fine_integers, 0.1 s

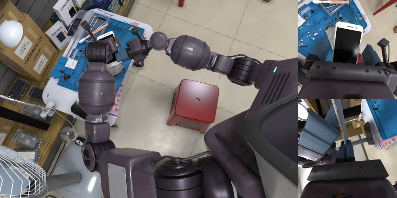R 761 222 215, 11 97 -22, -3 -22 -98, 2. L 826 249 228, 57 -23 -78, -10 -97 22, 94. Camera 336 277 1017, 26 -11 -96, -41 -91 0
76100,22161,21515,-17877,1081,-744,213,82645,24939,22843,27613,-465,8935,9364

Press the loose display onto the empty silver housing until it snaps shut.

76099,22157,21561,-17879,1075,-750,0,82654,24933,22650,27680,-468,8832,5364
